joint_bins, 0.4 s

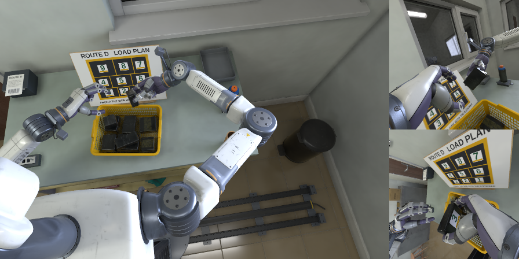R joints 65 53 -75 95 125 -55 54, 509 -97 264, -50 85 -18, 68 25 -69, 80, tips 15 1 124, 24 96 125, 6 96 125, -10 42 56, -22 42 51. L joints 31 44 -46 124 42 -29 36, 497 14 278, 23 -67 -71, -70 40 -59, 63, tips 15 -8 124, 23 -85 125, 6 -86 125, -10 -40 65, -22 -40 58. Torso joints 819. Base. Camera 46 -255 1052, 35 -6 -93, -15 -99 1

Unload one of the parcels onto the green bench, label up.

145 135 110 140 73 121 142 173 128 128 128 128 128 128 128 128 128 128 128 128 128 128 128 165 139 88 113 160 123 74 166 128 128 128 128 128 128 128 128 128 128 128 128 129 128 129 128 128 128 128
